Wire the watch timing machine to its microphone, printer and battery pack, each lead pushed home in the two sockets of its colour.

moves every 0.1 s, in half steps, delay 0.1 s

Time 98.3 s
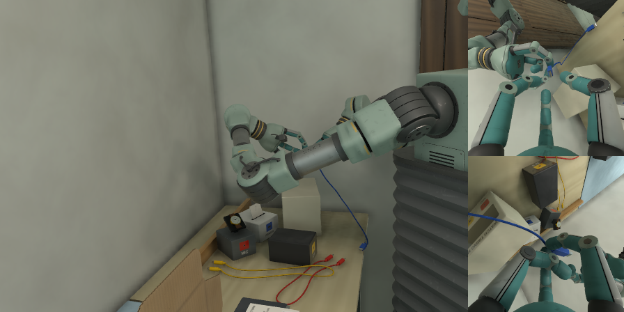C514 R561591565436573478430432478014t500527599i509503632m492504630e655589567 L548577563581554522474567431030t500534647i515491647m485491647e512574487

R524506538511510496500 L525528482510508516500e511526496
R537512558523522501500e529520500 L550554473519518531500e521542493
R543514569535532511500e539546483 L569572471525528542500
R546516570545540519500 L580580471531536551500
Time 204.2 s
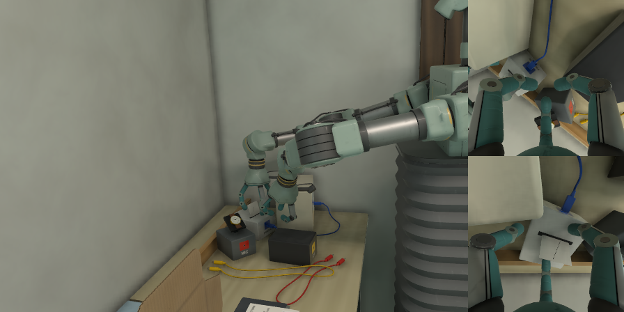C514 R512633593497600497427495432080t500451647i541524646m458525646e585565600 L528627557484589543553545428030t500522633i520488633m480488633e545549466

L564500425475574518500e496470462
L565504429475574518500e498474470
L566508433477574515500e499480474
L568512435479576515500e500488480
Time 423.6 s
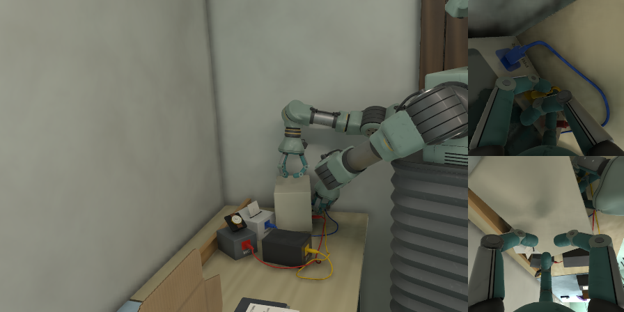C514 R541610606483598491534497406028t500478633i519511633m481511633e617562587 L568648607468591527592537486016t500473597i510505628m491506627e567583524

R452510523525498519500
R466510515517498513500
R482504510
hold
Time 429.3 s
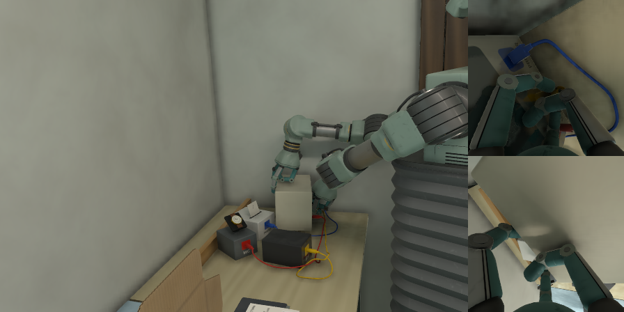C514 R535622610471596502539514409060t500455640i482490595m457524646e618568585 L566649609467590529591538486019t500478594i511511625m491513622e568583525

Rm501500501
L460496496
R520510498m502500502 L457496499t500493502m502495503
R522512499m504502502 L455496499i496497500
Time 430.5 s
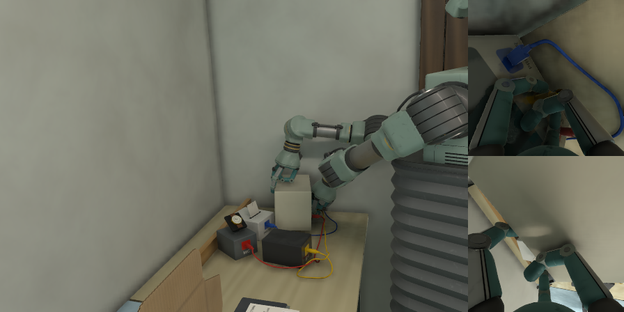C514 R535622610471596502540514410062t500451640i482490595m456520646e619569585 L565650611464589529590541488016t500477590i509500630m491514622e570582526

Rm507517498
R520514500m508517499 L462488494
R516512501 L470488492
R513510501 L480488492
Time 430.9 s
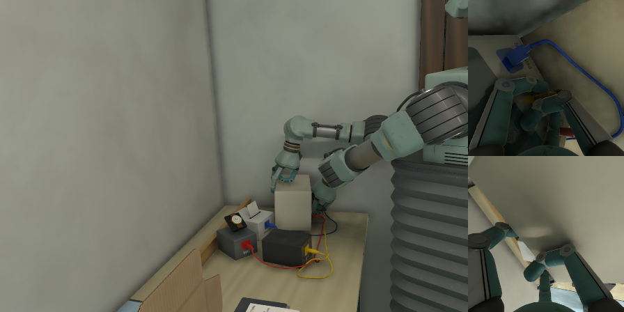C514 R535622610471596503539515409062t500452640i482490595m456522646e619569585 L565650611464588529590541488016t500477590i509500630m491514622e570583526

R513508501 L486488493t500499506i498499500
R514508499 L486488493t500500508i498498500m501497501
Lt500500511i498497500
Lt500498509m501497501
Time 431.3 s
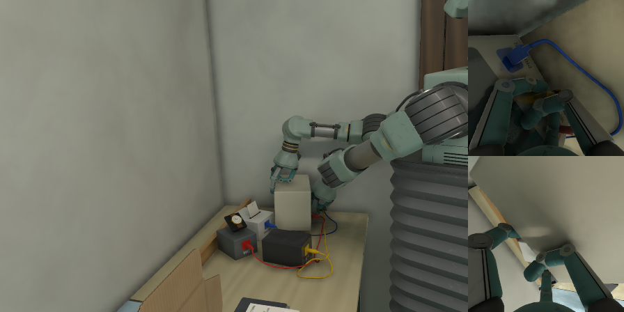C514 R534622611472596503539514409060t500455639i482490595m457526646e618568584 L565650611464589528591541487015t500476592i509499631m491512623e570583526

Rm501497501 Lt500497507i497497500
Rm501495502 Lt500496505i497497500m502497501
Rm501494502
R514506499m503497502 L489494494t500499502i499499499m501499500e493486504
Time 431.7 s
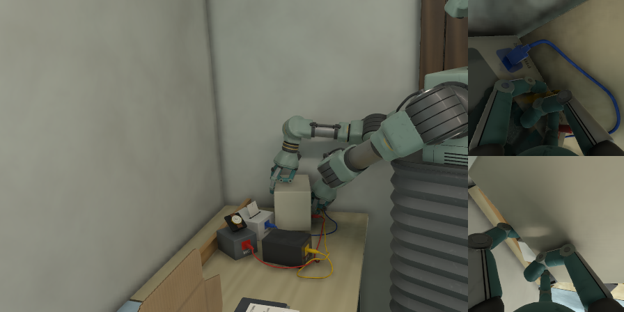C514 R534622611472596503539514409061t500453640i482490595m456522647e618568584 L566649610465589528591540487016t500475594i508497633m491510624e570582526

R510506500m506500500 L499492494499502494500t500501501i500501500m500501500
R506504501m508504499 L509490492498502492500t500502502i502500499m498500499
R504502501 L518488490498502490500t500503502i503499499m497499499
R504500499 L526484488498502490500t500504502i503498499m496498500
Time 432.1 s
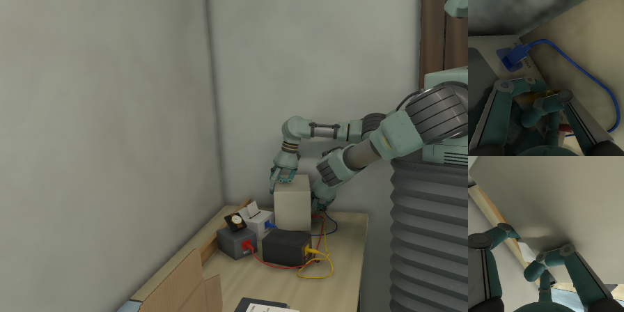C514 R534623611472596503539514409059t500455639i482490595m458522648e617567584 L566649610466590528591538486017t500476595i510497633m490511624e569581526

R506496499m500503498 L530480489498502488500t500513511i506495499m493492503
R507494496m499502498 L530476489498502488500t500527525i514490500m487485507
Rm498502498 L525476493498502488500t500529527i512491500m489486507
Rm498501499 L519478494t500524519i506495500m495488505
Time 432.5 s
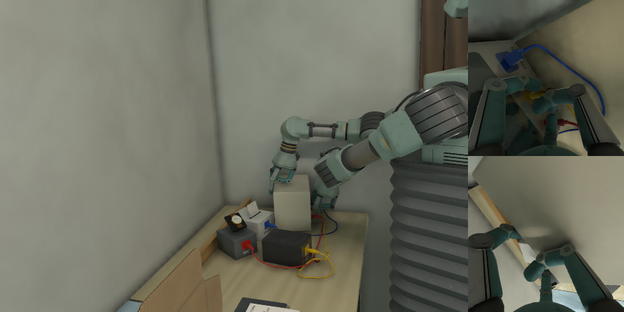C514 R533623611473596503539514409058t500457639i482490595m458525646e616566583 L570647609472592527593532485014t500494613i519491632m481501628e567582526

Rm499500500 Lt500520513i498500500m501492503
Rm500498501 Lt500514509m503494502
Rm501499501 Lt500510506
R509496496 Lt500505503
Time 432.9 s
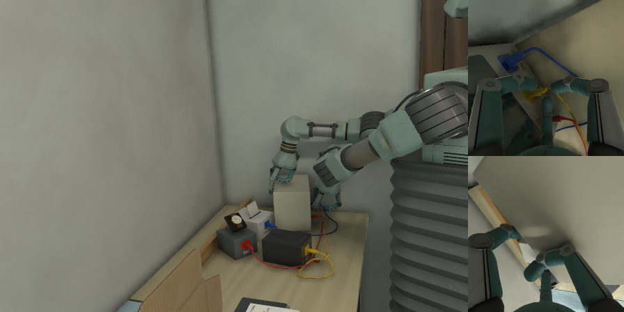C514 R533623611473596503539514409059t500457639i482490595m456525646e616565583 L572645608475593527594530484027t500519631i520489632m480490632e566581525

hold
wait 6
L507494494519500502500t500504500i503498500m497498500
L512488491538498504500t500511502i510494503m490494503
L515480474544498503500t500514507i517490513m483490512
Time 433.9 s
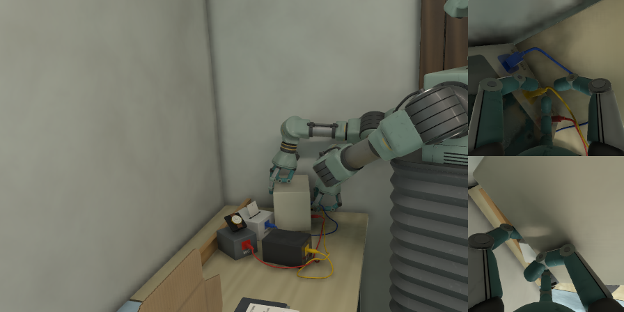C514 R533623611473596503539514409059t500457639i482490595m457525646e615565583 L572645609475593528594530484029t500523632i520489632m480489633e566581525

L517470455535498501500t500521514i519489514m480488514
L508464423t500516511i514492510
L500464394508500498500m493496504e430522423
L485462370497502495500e419510415
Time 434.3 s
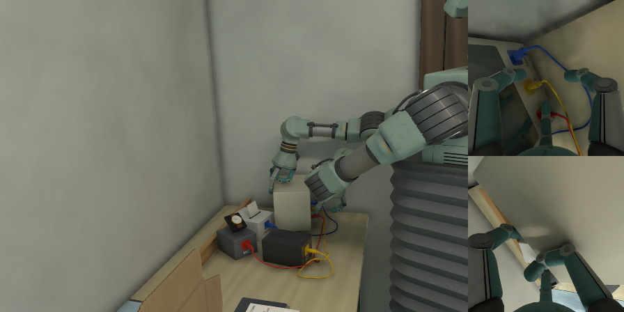C514 R533623611473596503539514409058t500458639i482490595m457525646e615565583 L574641604473585546594534492074t500544645i539478646m460477646e557588514

L476464356486504493500t500501500m494500500e414496412
Rm501500501 L467454354477506488500t500502500e413480416
Rm502499501 L463446354470508486500e412460424
Rm501500501 L458440360467510487500e410438433
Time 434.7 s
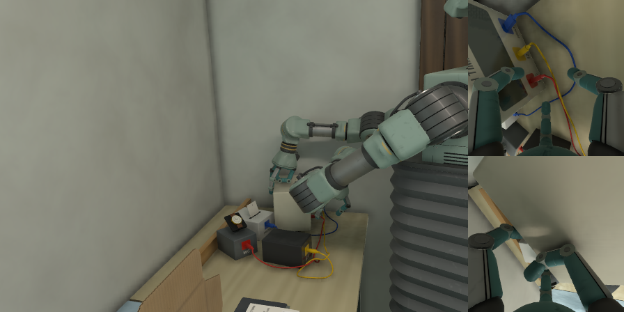C514 R533623611473596503539514409058t500458639i482490595m457525646e615565583 L571636586476586544594531490079t500547646i541476646m459476647e544589500

Rm501500500 L455438362463514489500e413424439
R513496495 L449436366461516492500e417416436
R517496494m502500499 L443438367463516491500e425420426
R521496492500500500500 L439444366472514492500
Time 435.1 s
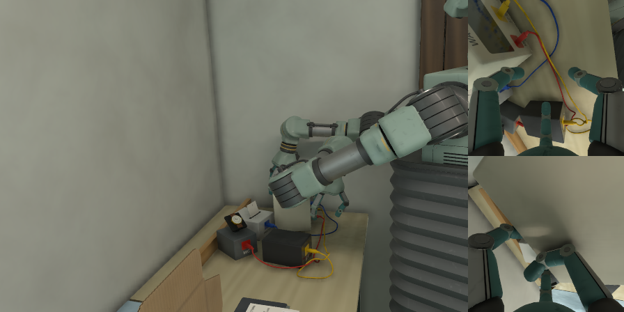C514 R533623611473596503539514409058t500457639i482490595m457524647e615565583 L564627560485595528595521478080t500548647i541476646m458476646e530579489

R525496491500498500500m502500498 L435448365478510494500
R526498488 L430456362481510496500
R528500486500496500500m502502499 L428460362481510498500
R528502486500496500500 L426466364481510498500e469456363
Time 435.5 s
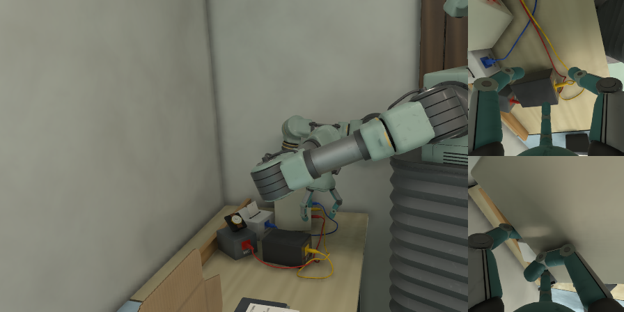C514 R534622611472596503540514409058t500456639i482490595m458523645e618568585 L553619538490598516594514469080t500548647i541476646m458476646e519568472

R528504486 L429472368483510497500
R528506488500496498500 L433476377485510497500
R528506488 L442478390487508497500
R528508488498496498500 L452482410489506498500
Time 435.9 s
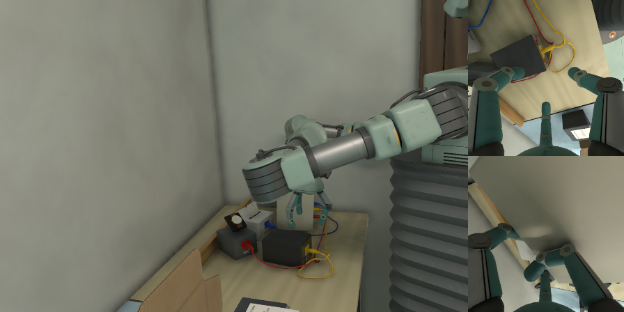C514 R536621609471596503542515410059t500455639i482490595m457522645e621571586 L541615517493599507592510463080t500548647i541476646m458476646e515561449

R526510488 L462484428492504500500
R525512491498498498500m501504502 L478490456
R521512492m502507503 L489492478
Rm504510503
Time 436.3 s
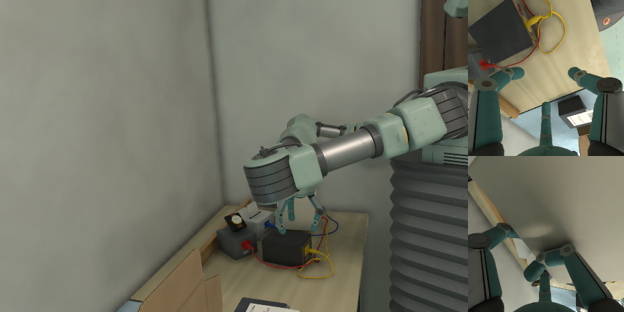C514 R538620608471596502544515411060t500454639i482490595m457521645e624573588 L534612504494600503591507459080t500548647i541476646m458476646e516556435

Rm506513503 L502496498
Rm509514501 L504496499
Rm511513499
hold
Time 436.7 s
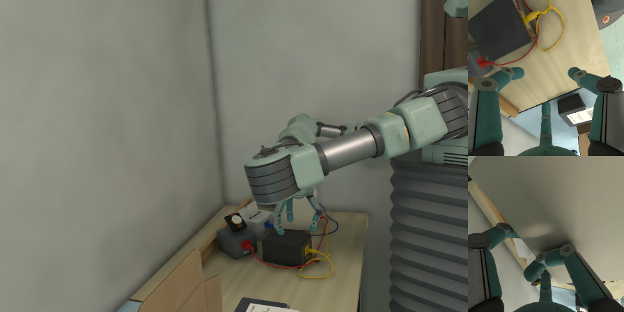C514 R538620608471596502544515411063t500454639i482490595m455526649e624573588 L533612503494600503591507459080t500548647i541476646m458476646e516555434

hold
L507496503
L507496505
hold
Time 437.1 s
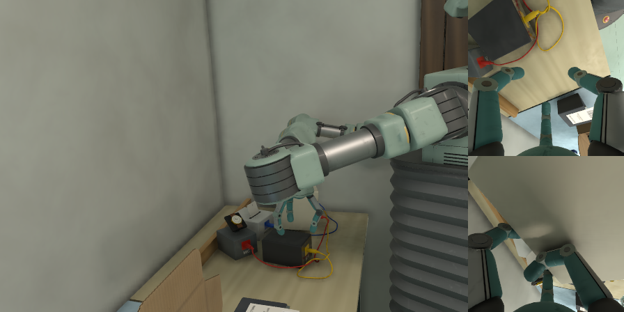C514 R538620607470596502544515411061t500456638i482490595m458530648e624573588 L533612502494600503591507459080t500548647i541476646m458476646e516555434

hold
hold
R515514501 L497494478
R511514502499502496500 L489490455500500498500
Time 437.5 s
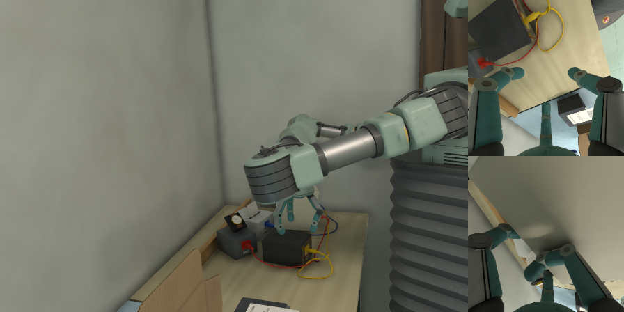C514 R538620607470596502544515411061t500456638i482490595m458531648e624573588 L533612503494600502591507459080t500548647i541476646m458476646e516555435

R507514505499504496500 L478488427
R505514505 L471484410
R506512507499504496500 L465484395499500496500
R504510509499504496500 L462482387497500497500
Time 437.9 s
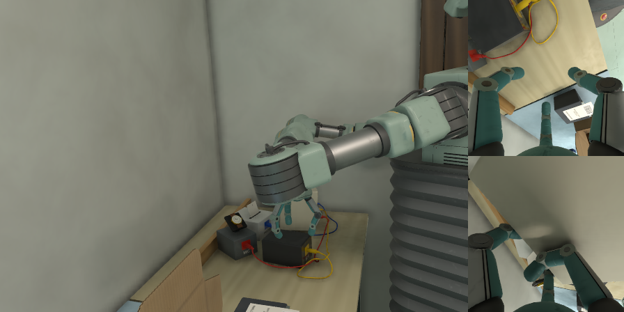C514 R537621608471596502543515411061t500457638i482490595m459532648e622572587 L531611496495600502591506459080t500548647i541476646m458476646e519552424

R504506509500506498500 L459482382497500495500
R502504510m496482497 L459482382
R502502510m494481497 L462482387497500497500
R500500510500504500500m493482496 L465482395497500497500
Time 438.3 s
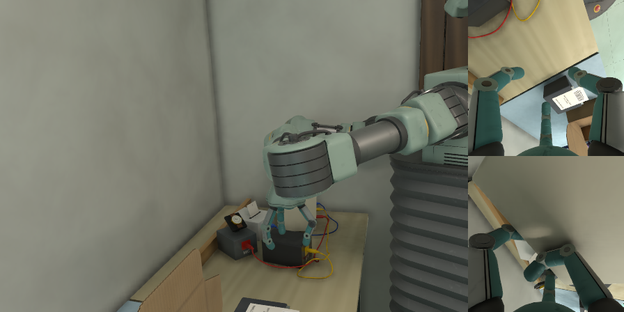C514 R535622609472596502542514410058t500460638i482490595m460533648e620570585 L523609475498600501591503459080t500548647i541476646m458476646e527543405

R500498510500506500500m499497499 L470484406
R498496509m502505501 L472486418
R497496507500506500500m503508502 L477488431500500498500
R497494507 L482490445
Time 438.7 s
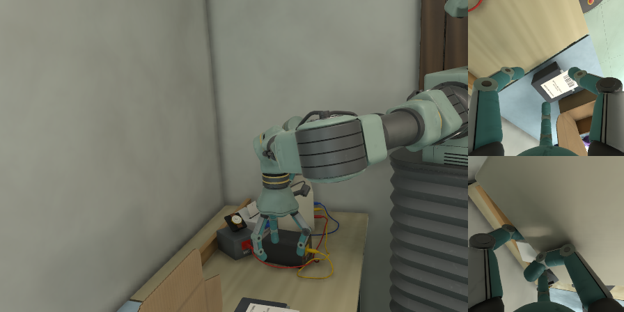C514 R534623610472596502540513410056t500460639i482490595m455517645e617567584 L518607461499600500591501459080t500548647i541476646m458476646e536533392

R499494504m501503501 L491492465
L496496482
hold
Rt500501499
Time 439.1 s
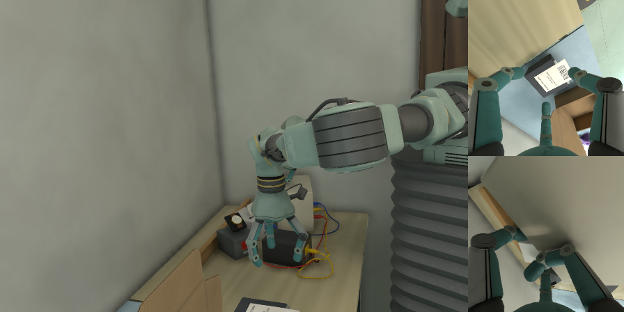C514 R533623611473596502539513409054t500464638i482490595m457524647e615564582 L515606452500600501591500459080t500548647i541476646m458476646e540530388

Rt500501498
hold
R505496497
Rt500501499
R506496499 L502498500
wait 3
R504490479502498498500
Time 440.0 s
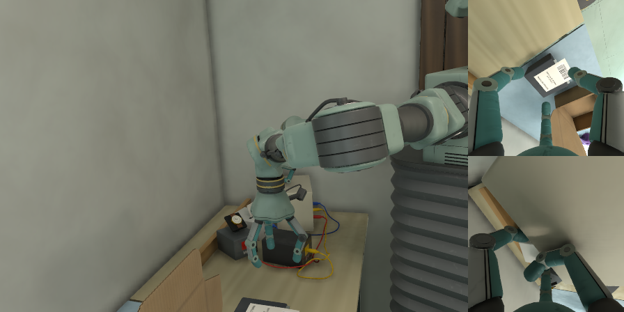C514 R533623611472596502539513409053t500465635i482490595m457524647e615564582 L515606452500600500591500459080t500548647i541476646m458476646e540530388

R501482457503496495500
R497478429504492491500
R495478409505490487500
R494480393505486483500
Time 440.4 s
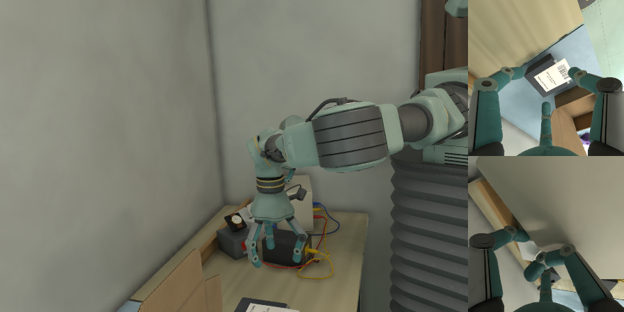C514 R532621607475597503541514410054t500465635i482490595m457524647e615566582 L515606452500600500591500459080t500548647i541476646m458476646e540530388

R494486387504482481500
R498500392504482481500
R500516404505482483500
R505536427503486485500
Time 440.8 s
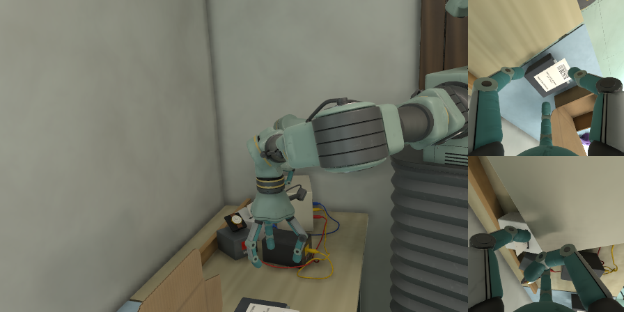C514 R531619590484599504550512414053t500465635i482490595m457524647e610567575 L515606452500600500591500459080t500548647i541476646m458476646e540530388

R508550453503490487500
R511554475
R514548487501496496500
R519534494 L504496499
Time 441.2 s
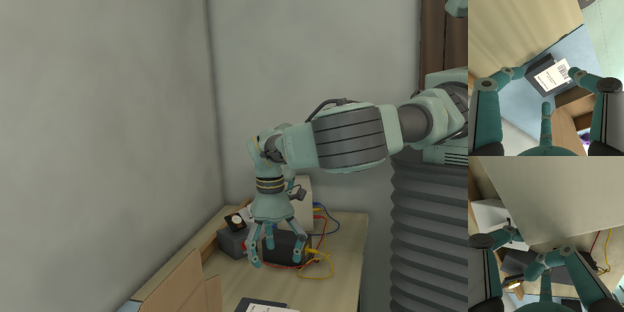C514 R531626580491599505556510418054t500463635i482490595m457524647e607569568 L515606452500600500591500459080t500548647i541476646m458476646e540530388

R524520497
R530510496498498500500t500504499
R534506495498496498500
R537506492498494498500
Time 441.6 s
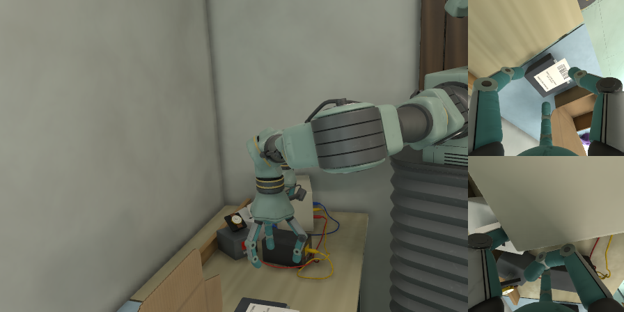C514 R532629579491599506558510419056t500460635i482490595m457524647e608572568 L515606452500600500591500459080t500548647i541476646m458476646e540530388

R539506492498492498500e526526519
R543506491498490498500e527526521
R543508491498490498500
R536508495
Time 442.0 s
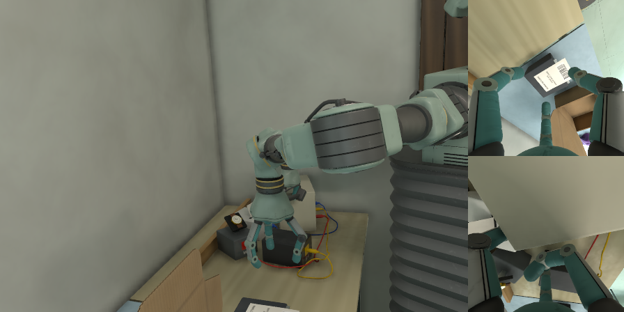C514 R535629577490599505563510423058t500458636i482490595m457524647e612576571 L515606452500600500591500459080t500548647i541476646m458476646e540529388

hold
hold
R517506505
hold
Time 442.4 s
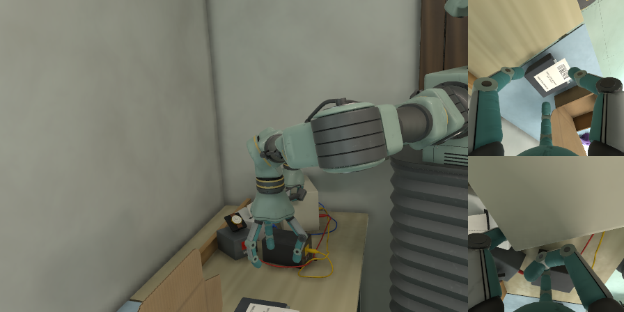C514 R538629575490599505566510425058t500458635i482490595m457524647e615578573 L515606452500600500591500459080t500548647i541476646m458476646e541529388

hold
hold
hold
R519506504500498498500
R525506503500494498500
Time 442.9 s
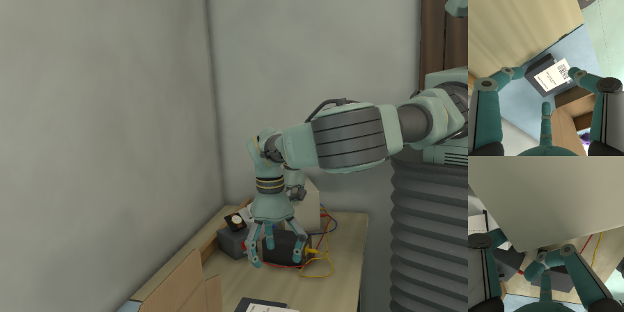C514 R539630575491599505566510425056t500461635i482490595m457524647e615579573 L515606452500600500591500459080t500548647i541476646m458476646e540529388

R531506502500492498500
R531506504498492498500
R531506504498492498500
R531504504498492498500
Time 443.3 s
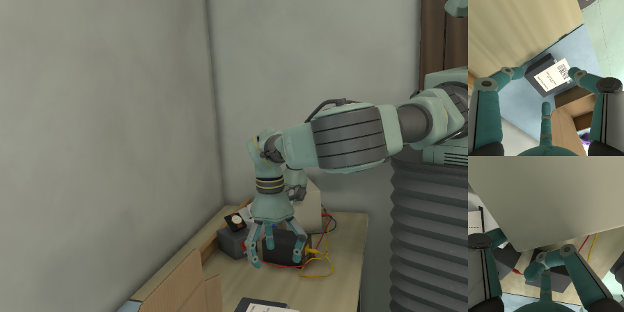C514 R541629575490599504570510429056t500460635i482490595m457524647e617580574 L515606452500600500591500459080t500548647i541476646m458476646e540529388

R520494498
R507482494
R500456490
R498430488
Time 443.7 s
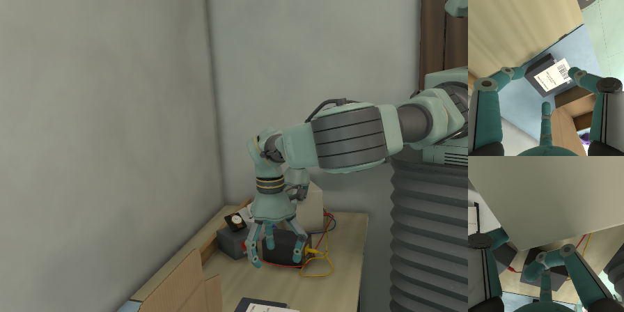C514 R543629574491600503573509432056t500462636i482490595m457524647e618581575 L515606452500600500591500459080t500548647i541476646m458476646e540529388

R499408488
R502400489
R504406491
R507418494
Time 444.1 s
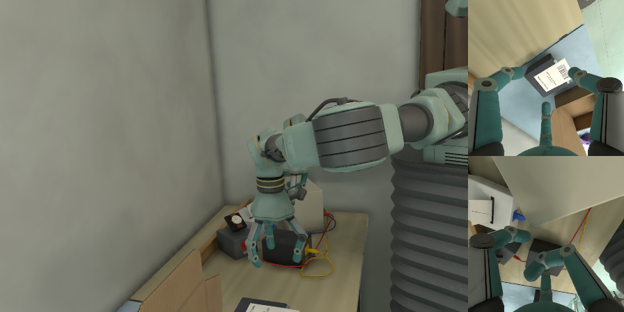C514 R542615572491600503572509431053t500466634i482490595m457524647e616575577 L515606452500600500591500459080t500548647i541476646m458476646e540529388

R505444497
hold
R504488499
hold
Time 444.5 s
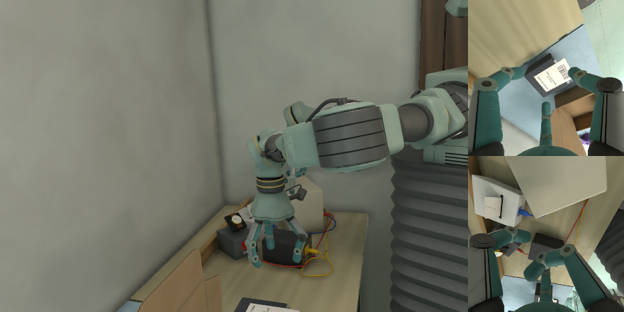C514 R542607572491600503572509431053t500466634i482490595m457524647e615569579 L515606452500600500591500459080t500548647i541476646m458476646e540530388

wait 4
R502498502
hold
hold
hold
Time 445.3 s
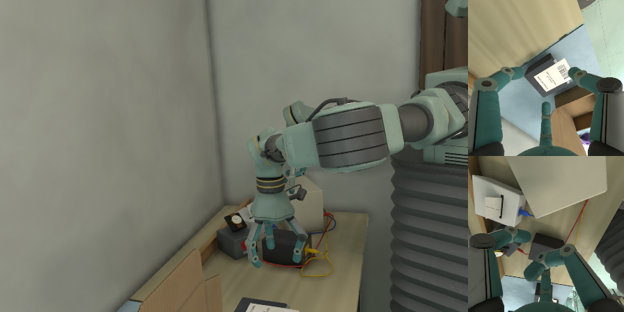C514 R542607572491600503572509431053t500466634i482490595m457524647e614569579 L515606452500600500591500459080t500548647i541476646m458476646e540529388

R516492478498518500500i509505515m511494492
R527488455496540501500t500497506i542524545m506497498
R536484439496560499500t500486512i561535549m496502501
R538482437493570497500t500476511i559534535m484509504
R537484441493576497500t500474506i545526512m479512503
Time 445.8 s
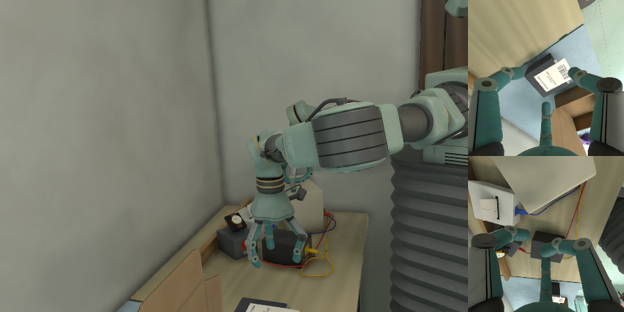C514 R545606567491600503560508420046t500462640i510506635m463522644e615568581 L515606452500600500591500459080t500548647i541476646m458476646e540529388

R533484444491578498500t500471502i534520502m477514501
R532486446493580497500t500474500i527515500m478513500e494468509
R530486449493580497500i518510499e491466506
R530486449493580495500m493504499e491466504
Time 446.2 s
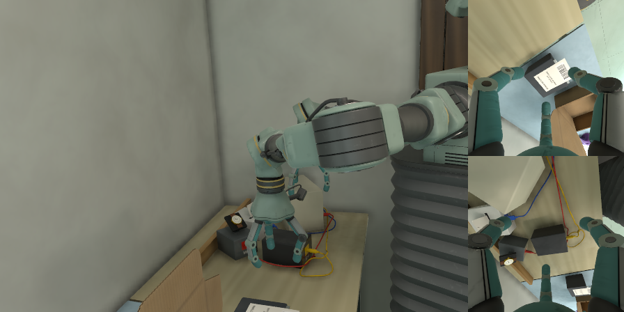C514 R550604558494600503522504403131t500426648i563536648m436537648e616563584 L515606452500600500591500459080t500548647i541476646m458476646e540530388

R530486449493578495500
R530486449495578497500
R532486446495578497500
R533484442497578497500
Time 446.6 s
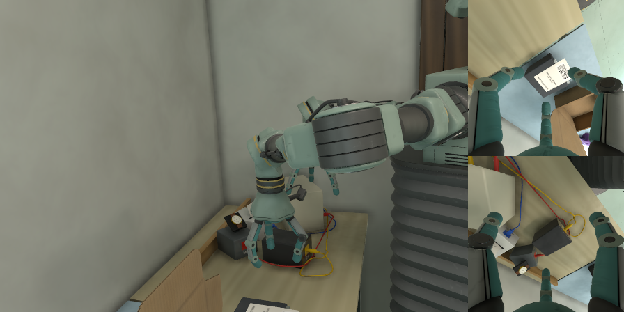C514 R554602549497600502479501402142t500418647i571541647m429541647e615557586 L515606452500600500591500459080t500548647i541476646m458476646e540530388

R534484440497578497500e487456495
R534484440497568497500
R532486446497556497500
R523490462497534497500
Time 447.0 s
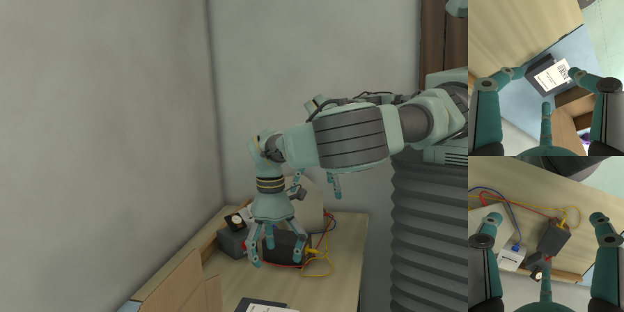C514 R559600541499600501444501417142t500418646i571541647m429541647e613549585 L515606452500600500591500459080t500548647i541476646m458476646e540530388

hold
hold
R504496499500502500500
hold
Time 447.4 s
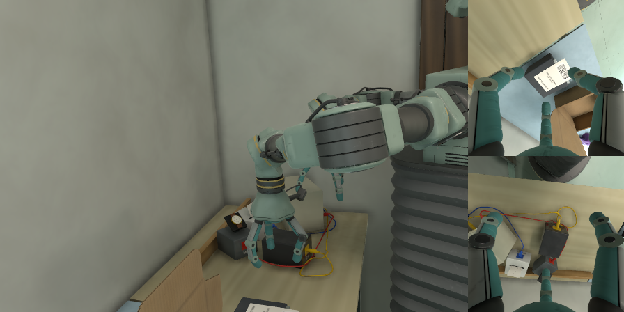C514 R562599535501600500429501430142t500418646i571541647m429541647e612546585 L515606452500600500591500459080t500548647i541476646m458476646e540530388

hold
R504498499
hold
hold
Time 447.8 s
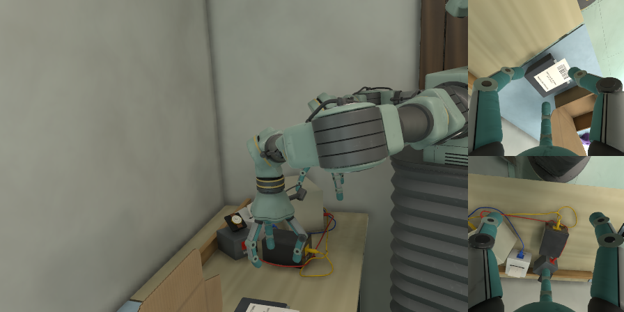C514 R562599535501600500429501430142t500418646i571541647m429541647e612546585 L515606452500600500591500459080t500548647i541476646m458476646e540530388

hold
hold
hold
hold
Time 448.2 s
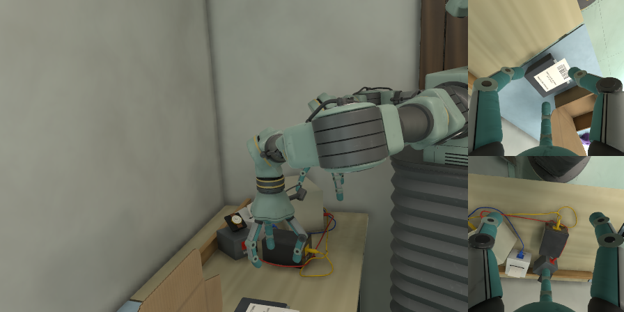C514 R562599535501600500429501430142t500418646i571541647m429541647e612546585 L515606452500600500591500459080t500548647i541476646m458476646e540530388

hold
hold
hold
hold
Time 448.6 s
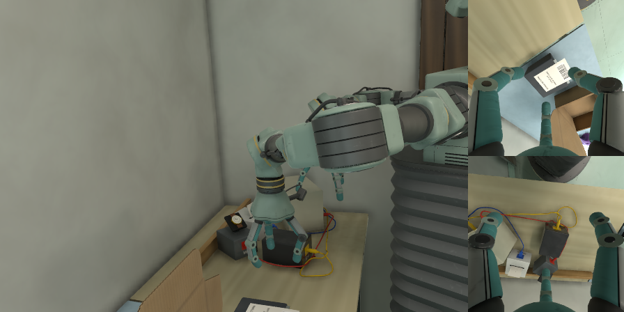C514 R562599535501600500429501430142t500418646i571541647m429541647e612546585 L515606452500600500591500459080t500548647i541476646m458476646e540530388

done
